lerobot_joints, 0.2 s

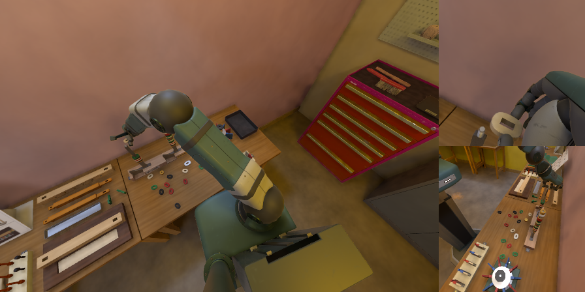R joints -37 48 88 3 34, 593 446 310, -7 36 -93, 98 19 0, 13, tips 17 26 106, 18 65 108, 6 44 68. Torso joints 780. Base. Camera 5 150 978, 51 -18 -84, -33 -94 0
{"j1.pos": -37.4, "j2.pos": 47.8, "j3.pos": 87.6, "j4.pos": 2.5, "j5.pos": 33.6, "grip.pos": 14, "thumb_x.pos": 17.5, "thumb_y.pos": 25.9, "thumb_z.pos": 106.4, "index_x.pos": 17.5, "index_y.pos": 64.7, "index_z.pos": 108.0, "middle_x.pos": 6.2, "middle_y.pos": 43.7, "middle_z.pos": 68.1, "t1.pos": 780.0, "forward.pos": 0.0, "left.pos": 0.0, "turn_left.pos": 0.0}

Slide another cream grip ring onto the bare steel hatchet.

{"j1.pos": -39.3, "j2.pos": 48.4, "j3.pos": 86.7, "j4.pos": 2.8, "j5.pos": 33.5, "grip.pos": 12, "thumb_x.pos": 17.2, "thumb_y.pos": 26.5, "thumb_z.pos": 106.1, "index_x.pos": 18.5, "index_y.pos": 62.1, "index_z.pos": 106.7, "middle_x.pos": 6.2, "middle_y.pos": 43.6, "middle_z.pos": 68.6, "t1.pos": 780.0, "forward.pos": 0.1, "left.pos": 0.0, "turn_left.pos": 0.0}
